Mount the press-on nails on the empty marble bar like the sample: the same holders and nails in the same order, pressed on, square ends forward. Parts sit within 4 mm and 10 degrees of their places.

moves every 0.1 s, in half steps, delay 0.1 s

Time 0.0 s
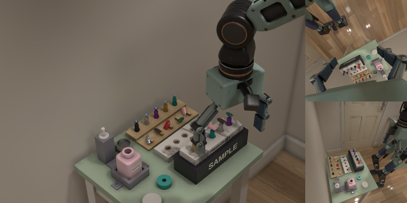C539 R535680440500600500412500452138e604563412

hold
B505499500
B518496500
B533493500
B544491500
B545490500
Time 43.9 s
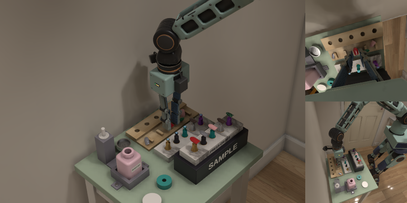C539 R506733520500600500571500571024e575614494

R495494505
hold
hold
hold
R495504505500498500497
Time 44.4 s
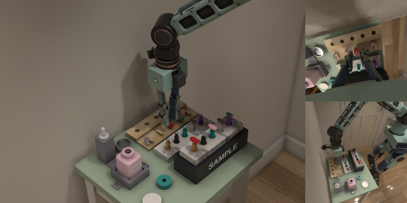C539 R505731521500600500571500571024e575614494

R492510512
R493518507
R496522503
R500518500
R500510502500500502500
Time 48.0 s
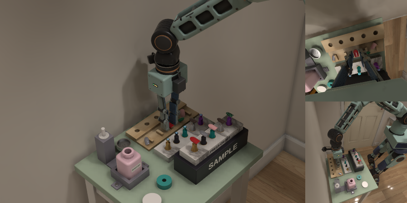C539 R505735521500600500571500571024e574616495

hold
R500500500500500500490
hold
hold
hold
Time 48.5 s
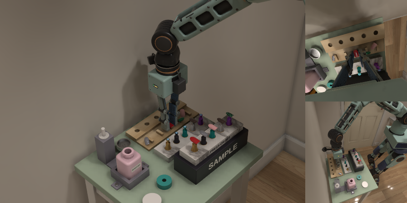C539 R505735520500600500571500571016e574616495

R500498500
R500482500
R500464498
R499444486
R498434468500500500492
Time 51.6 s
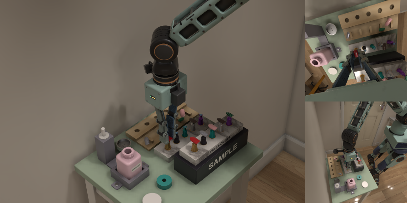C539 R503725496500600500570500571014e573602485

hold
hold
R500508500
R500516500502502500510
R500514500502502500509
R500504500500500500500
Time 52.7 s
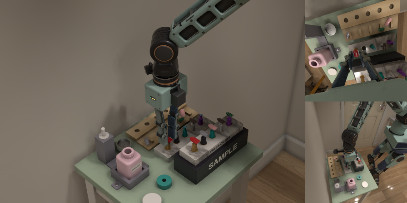C539 R504725496500600500571500571023e572602484

R500484502500504500500
R506484519500522500500
R514476540500546500500
R520478559500574500500
R522490567500594500504
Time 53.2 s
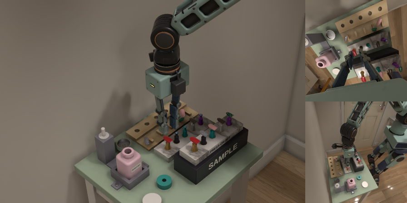C539 R506718502500600500586500551023e576597484

R522504571500604500500
R522514569500606500505
R521526565500608498500
R519534555500602498500
R514544540502588500500
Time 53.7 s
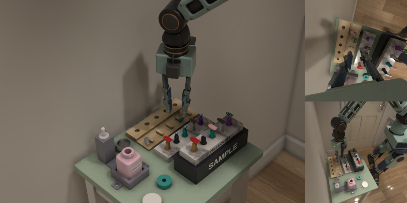C539 R511720519500600499594500465030e575600485

R507546527502568500500
R504538511502538500500
R501526504
R500514500
hold
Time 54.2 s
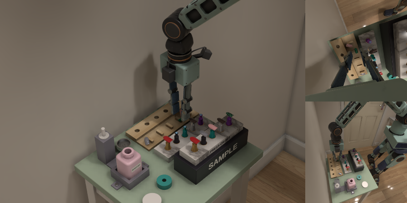C539 R513730525500600500565500424030e571606486

hold
hold
R502498500
R504500501500498500478
hold
R502500500
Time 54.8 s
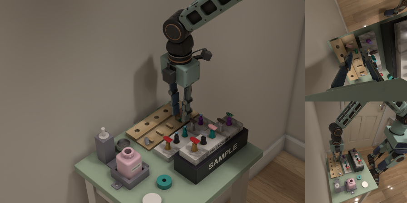C539 R514731526500600500565500424030e571606486

hold
hold
hold
R500502500
R500512500
R500522500
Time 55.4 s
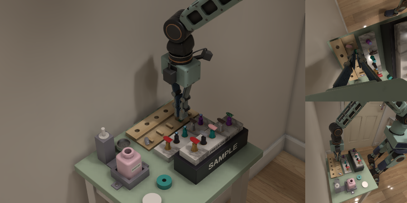C539 R514731526500600500566500425007e571606487

R500518500
R498504500500498500500
R500502500500486500500
R500502500500472500500
R500502500500464500500
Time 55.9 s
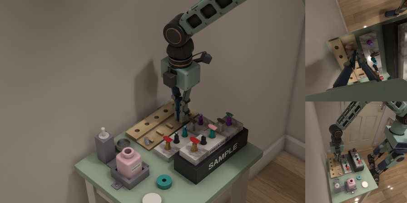C539 R514734526500600500569500428007e570608487

R498502500500462500500
R498502502498464500500
R498502502498464500500
R500502502500464500500
R500502500500464500500
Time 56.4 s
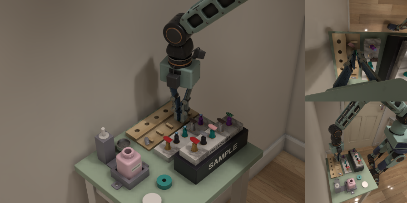C539 R514734526500600500589500455007e572609490

R500502500500464500500
R500502502500464500500
R500502502500466500500
R498502502500466500500
R498502500500464500500
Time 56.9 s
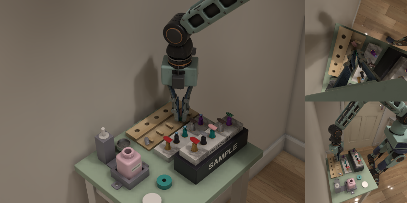C539 R514734526500600500599500487007e574610492

R500502500500464502500
R500502500500464502500
R502502500500464500500
R500502500500464498500
R500502502500464500500
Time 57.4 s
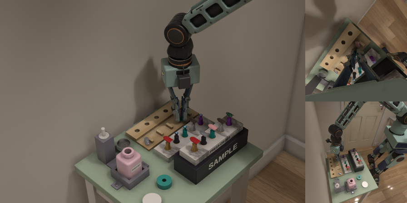C539 R514734526500600500598500521007e577611495

R500502502498466500500
R500502500498466500500
R500502500500464500500
R502502500500464500500
R502500500500464500500
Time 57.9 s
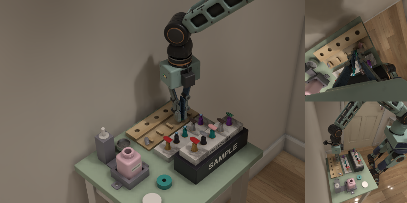C539 R514734526500600500585500553007e579613497

R500500500500464500500
R500502500500466500500
R500500502500470500500
R500490502500482500500
R500482500500496500509
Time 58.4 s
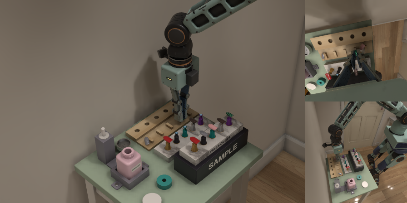C539 R514734526500600500562500578007e581614499

R505484493500514500500e500480490
R508494490500524500500e498480488
R505498493500518500500e498488492
hold
hold
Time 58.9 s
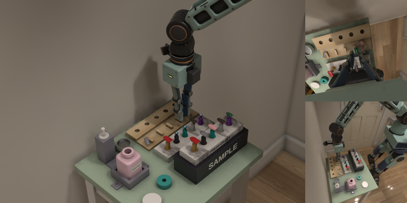C539 R515731525500600500570500571016e581610497

hold
R502504498500490500508
R504508497500480500500
R504516497500486500500
R504520499
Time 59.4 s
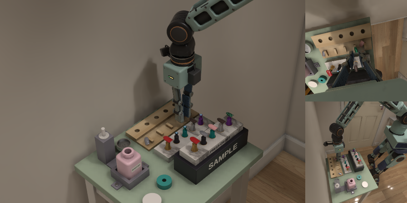C539 R515732525500600500565500576023e581611497

R502516500
R500508500
hold
hold
R500500500500500500485
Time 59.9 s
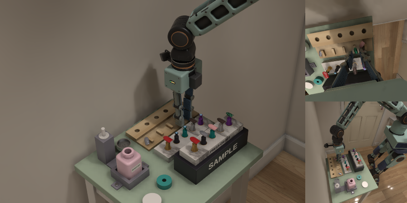C539 R516735525500600500564500577024e581612498

hold
hold
hold
R500498500
R500488500
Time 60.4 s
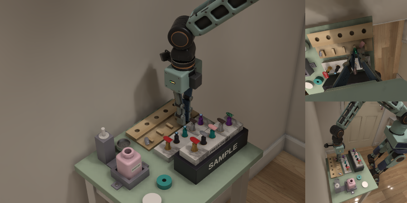C539 R516735524500600500564500577011e581612498

R495478497500500500497
R474476483500506500500
R453486469500512500500
R458506472500512500500
R476526482500510500500
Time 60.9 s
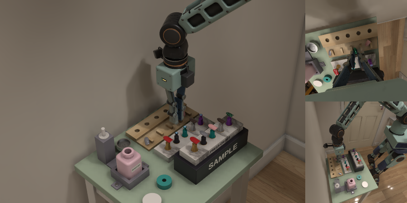C539 R509731520500600500568500573011e578611495

R491528494500506500500
R496518499500502500508
hold
R502504500
hold
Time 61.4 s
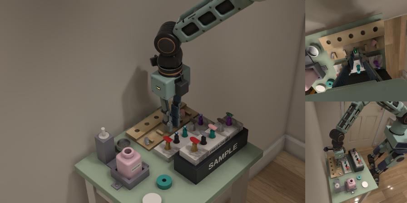C539 R507736519500600500571500571019e574615495

R500496500
R498486502
R495476505
R491476508
R488484511
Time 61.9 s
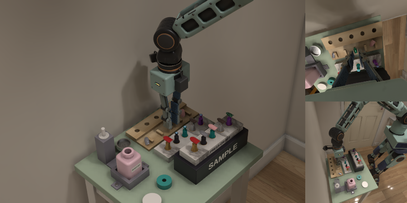C539 R507732519500600500571500571019e575613494

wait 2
R500500500
hold
R500502502
R500516500500492502500
R500528500500486502500
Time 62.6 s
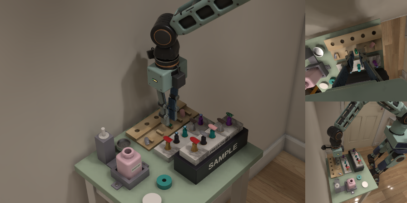C539 R505731521500600500571500571019e574614494

R500524500500490500500
R498510502500496500500
R500502500
hold
hold
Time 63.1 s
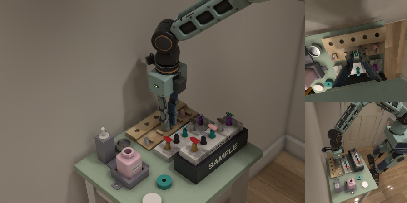C539 R505735521500600500566500576019e574617496

R500500500500500500491
hold
hold
hold
R500500500500500500497
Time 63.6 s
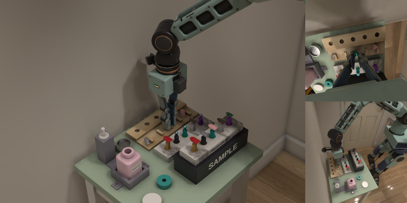C539 R505735521500600500566500576011e574616495

hold
R500498500
R500482500
R502464500
R514444499500502500500
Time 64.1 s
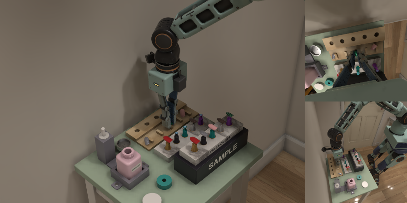C539 R505733521500600500566500576010e574616495

R529436500500504500495
R555446499500506500500
R575464499500506498500
R582490500498506498500
R571510498498506498500
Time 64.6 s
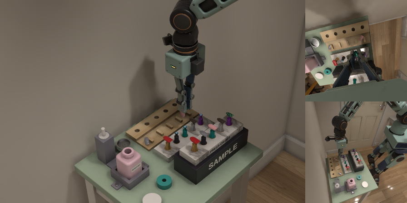C539 R519720521499600501569500573010e585601493

R547524499
R522526500
R508518500
hold
hold
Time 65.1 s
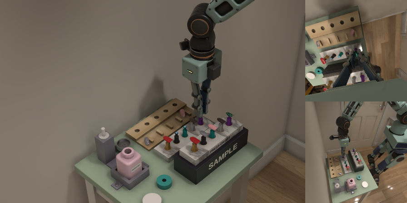C539 R528725520500600500570500571010e590599495

hold
R500506500
R500510500500502500500
R500516500
R500518498
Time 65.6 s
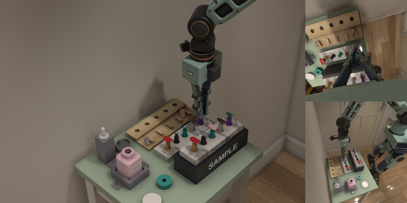C539 R528726520500600500571500571010e590600495

R502522500
R502522500
R502524500500500500500
R504522497
hold
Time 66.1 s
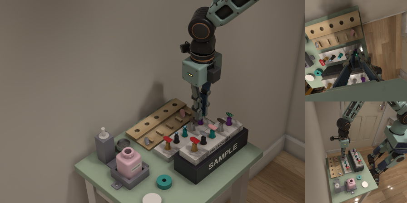C539 R527727520499600501571500570010e589600495

hold
R504508497
R502496500
R502490500
R500486500
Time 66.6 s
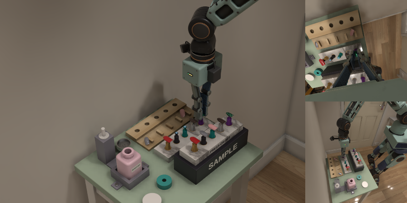C539 R528726520500600500571500571010e590599495

R500490500
R500496500
hold
hold
R502508498
R504516497500500500510
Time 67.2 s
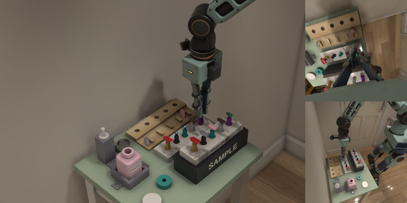C539 R528725520499600500571500570010e590598495

R504514497500500498508
hold
R498500500
R498496500
R500478500
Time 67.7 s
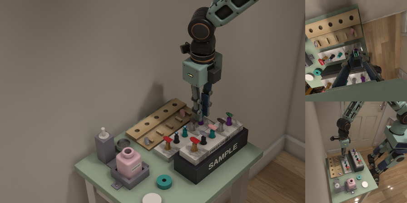C539 R528727520500600500571500570018e589599495

R496458499
R476452494
R451458491500500500497
R430486487
R424518487
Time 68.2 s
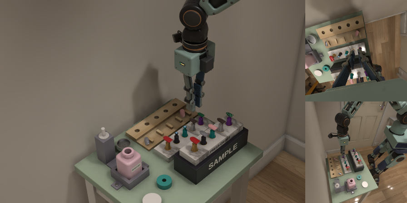C539 R521717519500600500571500570015e589596492

R439546490
R462560493
R481554498
R494538499500500502497
R500520500
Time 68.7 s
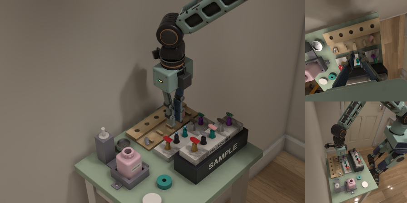C539 R509729516501600500571499570015e577608493

hold
hold
hold
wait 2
R500514500
R500528500
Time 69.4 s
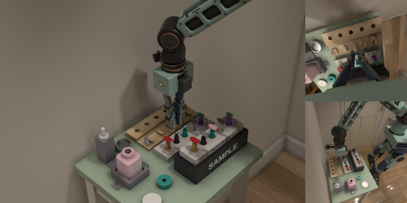C539 R509731516500600500571500570012e577610494

R505524495
R512508487
R515498485
R517498482
R510498490
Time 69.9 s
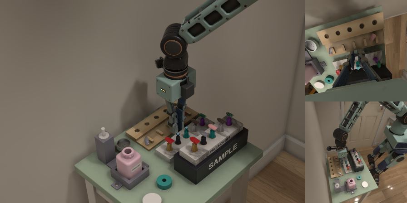C539 R511735515500600500571500570012e576610494

hold
R500500502
R496498503
R496484503
R496474503
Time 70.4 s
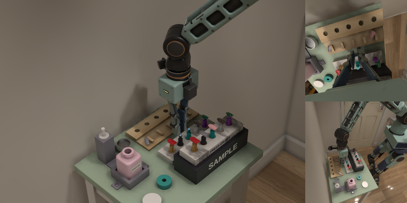C539 R512735514500600500571500570012e577609494

R498478502
hold
hold
hold
R500492500
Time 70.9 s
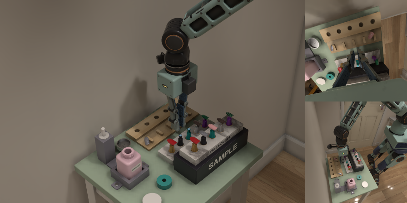C539 R511731514500600500571500570012e578607493

R501484504500500500503
R504472532
R508470562500500500521
R512488579
R512512579500500500514
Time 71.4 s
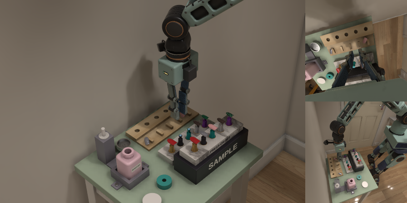C539 R513725523500600500571500570026e580607495

R507530554
R503534524
R499520506
R498506502
hold
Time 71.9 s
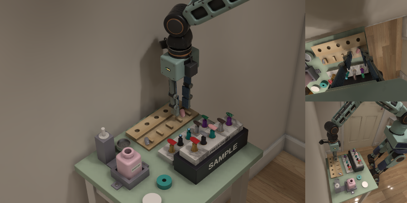C539 R514731533500600500571500570035e581615499

hold
R500500498500500500465
hold
R500500500
hold
hold
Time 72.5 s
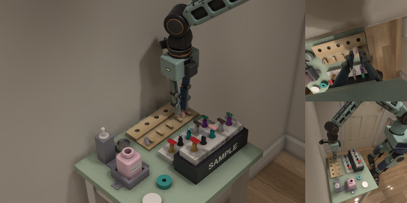C539 R514731533500600500571500570013e581615499

hold
R500502500
R500514500
R500524500
R502518500
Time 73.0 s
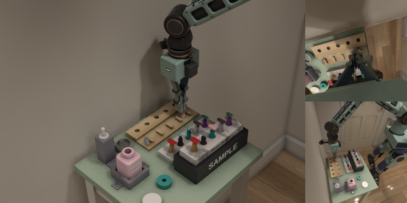C539 R514732533500600500571500570000e581616500

R500508500
R498506502
R495510503
R494510501
hold
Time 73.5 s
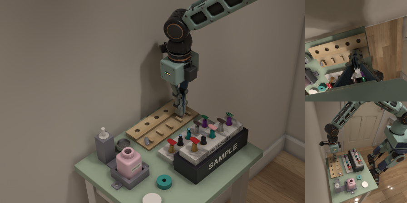C539 R514735533500600500571500570000e580618500

R496508501
R498506500
R498488502
R500474502498498500540
R503476504498500500540
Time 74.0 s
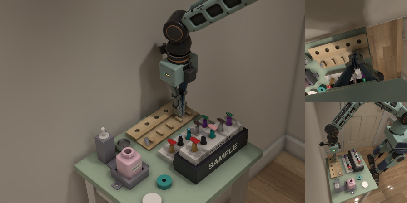C539 R513735533500600501571500570000e580617500

R509490504498500498540
R507500503500500498532
hold
hold
hold
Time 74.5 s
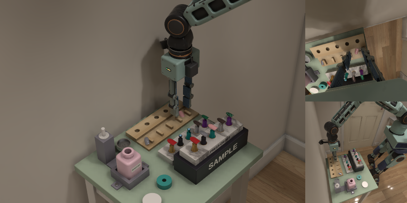C539 R514732534500600500571500571041e581616500

R500492500
R500486500
R500486500
R500490500500504500500
R498494500500520500500
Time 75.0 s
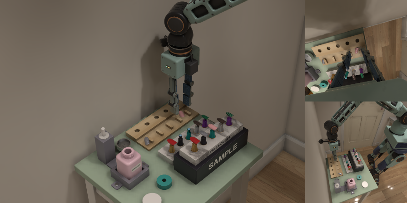C539 R514730534500600500571500571041e581614500

R498498498500542500500
R498504498500570500500
R500508498500592500497
R500508500500600500500
R500508500500600500495
